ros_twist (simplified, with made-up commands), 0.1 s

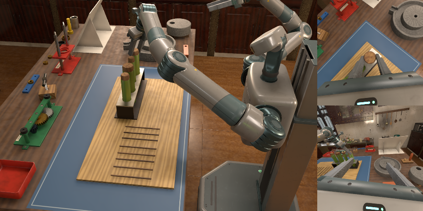R 307 -539 356, 94 14 -31, 6 -97 -24, 128. L 666 -242 220, 32 -26 -91, -63 -78 0, 45. Base. Camera 335 1169 996, 12 -78 -61, -99 -14 0

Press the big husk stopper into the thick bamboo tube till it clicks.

right_twist: {linear: {x: 0.006, y: -0.002, z: -0.003}, angular: {x: 0.00, y: 0.00, z: 0.00}}
right_gripper: {position: 0.128}
left_twist: {linear: {x: 0.005, y: -0.002, z: 0.057}, angular: {x: 0.00, y: 0.00, z: 0.00}}
left_gripper: {position: 0.035}
cmd_vel: {linear: {x: 0.000, y: 0.000}, angular: {z: 0.00}}
